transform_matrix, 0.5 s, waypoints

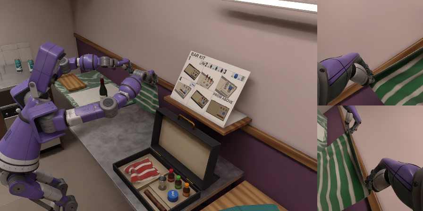R 787 -117 332, 58 2 -82, 57 70 42, 0, tips 12 39 124, 24 47 125, 3 51 126, -12 47 122. L 786 182 330, 57 -1 -82, -82 0 -57, 0, tips 16 -39 125, 20 -51 126, 4 -48 126, -12 -47 121. Base. Camera -170 -1491 1077, 51 71 -48, 81 -59 0
right matrix: -0.579 0.575 0.578 0.787 0.713 0.701 0.017 -0.117 -0.395 0.422 -0.816 0.332; gripper: 0.000; thumb: 0.012 0.039 0.124; index: 0.024 0.047 0.125; middle: 0.003 0.051 0.126; ring: -0.012 0.047 0.122
left matrix: -0.003 -0.823 0.569 0.786 -1.000 0.000 -0.005 0.182 0.004 -0.569 -0.823 0.330; gripper: 0.000; thumb: 0.016 -0.039 0.125; index: 0.020 -0.051 0.126; middle: 0.004 -0.048 0.126; ring: -0.012 -0.047 0.121
base: 0.000 0.000 0.000

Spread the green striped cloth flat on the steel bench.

right matrix: -0.586 0.573 0.573 0.787 0.706 0.708 0.015 -0.119 -0.397 0.413 -0.819 0.331; thumb: 0.017 0.063 0.115; index: 0.019 0.035 0.119; middle: 0.005 0.043 0.123; ring: -0.012 0.048 0.122
left matrix: 0.003 -0.821 0.571 0.786 -1.000 -0.003 0.000 0.185 0.002 -0.571 -0.821 0.330; thumb: 0.017 -0.063 0.115; index: 0.019 -0.036 0.120; middle: 0.005 -0.040 0.122
